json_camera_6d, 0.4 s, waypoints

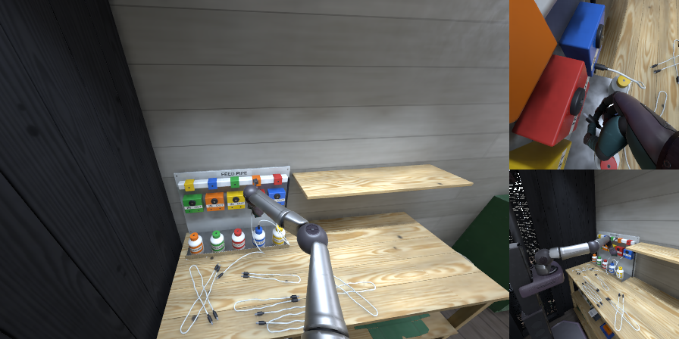R -14 247 1016, -47 48 74, 87 41 28, 0, tips 22 35 105, 18 57 108, 6 45 63, -10 43 56, -22 42 51. Base. Camera 929, 0 -88 -47
{"arm": {"position": [-0.014, 0.247, 1.016], "rotation": [0.169, -0.774, 0.610, 0.865, 0.413, 0.284], "gripper": 0.000, "thumb": [0.022, 0.035, 0.105], "index": [0.018, 0.057, 0.108], "middle": [0.006, 0.045, 0.063], "ring": [-0.010, 0.043, 0.056], "little": [-0.022, 0.042, 0.051]}, "base": [0.000, 0.000, 0.000]}

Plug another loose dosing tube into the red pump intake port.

{"arm": {"position": [-0.013, 0.251, 1.009], "rotation": [0.161, -0.774, 0.612, 0.865, 0.409, 0.290], "gripper": 0.000, "thumb": [0.021, 0.043, 0.103], "index": [0.020, 0.047, 0.102], "middle": [0.006, 0.045, 0.062], "ring": [-0.011, 0.044, 0.055], "little": [-0.022, 0.042, 0.050]}, "base": [0.000, 0.000, 0.000]}
